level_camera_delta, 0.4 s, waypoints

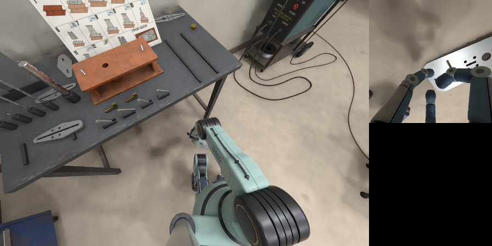R 129 1165 269, 19 98 0, 89 -18 43, 10, tips 0 0 146, 17 9 108, -16 10 108. Base. Camera 1241, 0 93 37, 100 0 0

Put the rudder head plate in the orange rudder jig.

R500500500500500500501t500500500i500500500m500500500 B503511486
